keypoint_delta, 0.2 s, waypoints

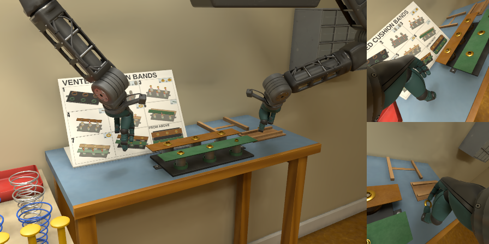R 284 434 1236, -14 99 9, 27 -5 96, 9, tips 17 28 106, 18 62 108, 6 43 71, -10 40 63. L -169 391 1001, 1 100 0, 0 0 -100, 51, tips 15 -14 125, 24 -80 125, 7 -80 125, -10 -40 66. Base. Camera 500, 0 31 95, 100 0 0

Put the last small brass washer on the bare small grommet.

R454498466518502498512503490t500501500i500499500m500500500r500500500 L500500500501500497500500506t500501500i500500500m500500500r500500499 B500500500
